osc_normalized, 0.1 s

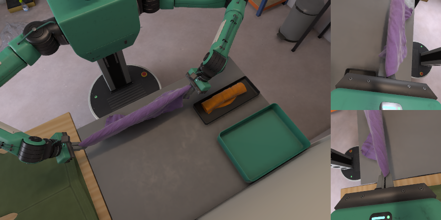R 501 -303 871, -2 57 -82, 100 -2 -4, 2. L 507 193 874, -2 -57 -82, -100 0 2, 2. Base. Camera 899 -113 1767, -38 19 -91, 49 87 -2

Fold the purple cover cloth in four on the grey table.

[0.152, 0.007, -0.043, 0.000, 0.000, 0.000, 1.00, 0.154, -0.011, -0.045, 0.000, 0.000, 0.000, 0.99, 0.000, 0.000, 0.000]
